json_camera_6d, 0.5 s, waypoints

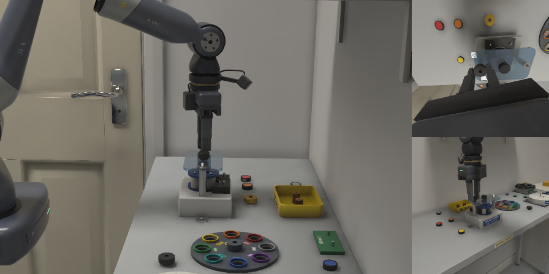R -4 13 1342, -2 97 26, 21 26 -94, 27. Camera 1340, 1 -97 -26
{"arm": {"position": [-0.004, 0.013, 1.342], "rotation": [0.977, -0.041, 0.210, 0.214, 0.259, -0.942], "gripper": 0.027}}

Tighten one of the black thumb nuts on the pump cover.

{"arm": {"position": [-0.003, 0.013, 1.342], "rotation": [0.662, 0.200, -0.722, -0.749, 0.159, -0.643], "gripper": 0.024}}
